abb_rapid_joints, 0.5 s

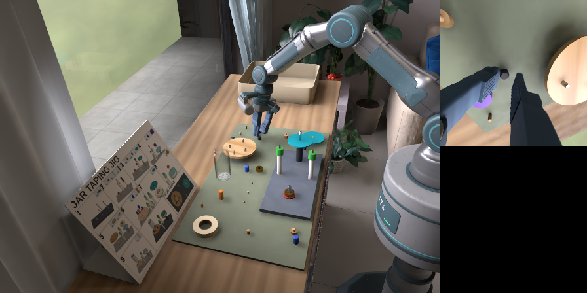R joints 43 49 83 15 46 7, 536 -416 45, 16 10 -98, 85 49 19, 24. Torso joints 228. Base. Camera 677 840 856, 1 -82 -57, -100 4 -8
MoveAbsJ [43.4,48.8,83.1,14.7,45.9,6.9], vmax, fine, tool0;
g_MoveTo 23.6;
Set_torso [228.2];
Set_base [0.0,0.0,0.0];

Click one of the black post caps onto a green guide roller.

MoveAbsJ [43.4,50.1,83.3,15.2,44.3,6.3], vmax, fine, tool0;
